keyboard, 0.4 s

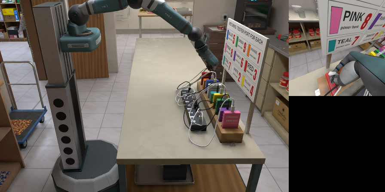R 375 491 1288, 16 88 44, 60 27 -75, 2, tips 15 33 124, 16 57 126, 7 44 68. Base. Camera 639, -1 45 89, 100 1 0

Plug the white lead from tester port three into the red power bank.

> r8 k3 q5 x2 thumb 1 6 -2 index 1 -6 -2 middle 0 1 -1
